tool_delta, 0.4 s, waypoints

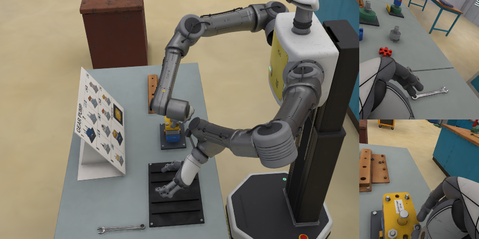R -49 1163 1296, -28 94 19, 53 -1 85, 6, tips 17 35 123, 19 67 124, 7 47 80, -11 43 71. L -97 1122 950, -78 59 23, 13 -21 97, 68, tips 12 -9 134, 26 -93 135, 7 -93 135, -11 -44 71. Base. Camera 1279, -2 66 75, 100 3 0

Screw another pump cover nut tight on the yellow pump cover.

R498501503532502410494t501507500i500493500m500500500r500500500 L500500500500500500501t500500500i500500500m500499500r500500499
